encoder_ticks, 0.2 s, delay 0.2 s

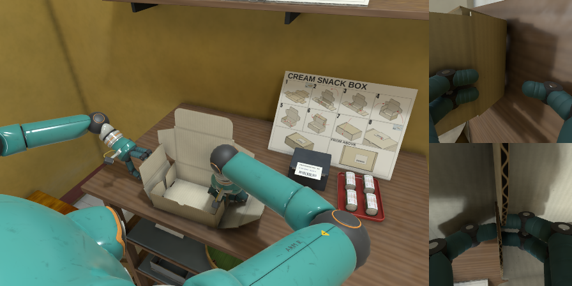R joints 69 44 -66 97 56 -72 -25, 527 -97 31, 33 12 -94, -7 99 10, 0, tips 0 -10 129, 12 5 130, -12 4 130. L joints 56 57 -53 77 124 -65 -81, 497 167 61, -6 -77 -63, 1 63 -77, 47, tips 0 33 130, 12 -32 131, -12 -32 131. Torso joints 478. Base. Camera -14 -330 676, 72 36 -59, 42 -91 -4
2830,2545,1299,3151,2688,1225,1767,0,0,-10,129,12,5,130,-12,4,130,2681,2694,1444,2920,3458,1307,1126,47,0,33,130,12,-32,131,-12,-32,131,478,0,0,2048

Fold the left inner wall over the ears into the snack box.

2827,2543,1298,3145,2691,1230,1761,0,0,4,121,12,-10,118,-12,-5,125,2703,2651,1422,2961,3403,1361,1207,48,0,33,130,12,-33,130,-12,-33,131,478,0,0,2048
